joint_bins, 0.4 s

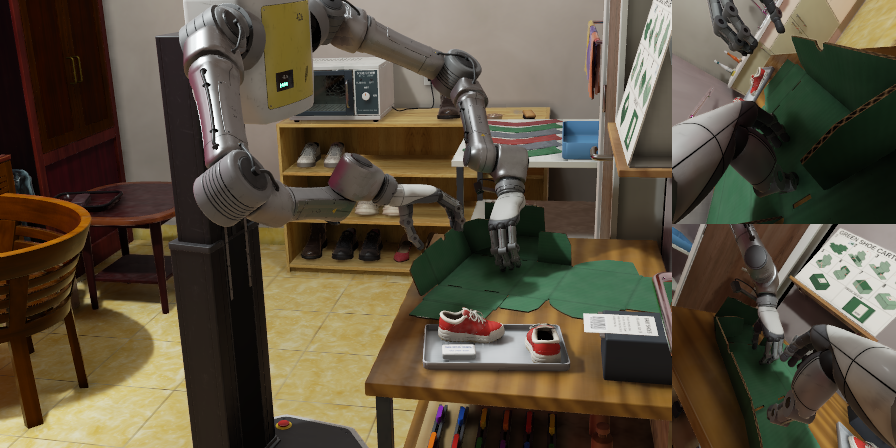R joints 32 50 -84 122 -25 -46 80, 473 -52 120, 30 23 -93, 72 58 38, 70, tips 12 8 134, 25 94 135, 7 94 135, -11 94 131. L joints 51 45 -84 96 75 -22 -40, 595 94 20, 25 -8 -96, 4 100 -7, 48, tips 13 -19 133, 25 -83 135, 6 -83 135, -11 -84 131. Torso joints 901. Base. Camera 1005 -1644 673, -41 86 -30, 91 42 -5

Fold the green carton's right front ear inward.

110 128 130 133 105 122 134 170 128 128 128 128 128 128 128 128 128 128 128 128 129 123 124 117 142 132 114 120 128 128 128 128 128 128 128 128 128 128 128 128 128 128 128 128
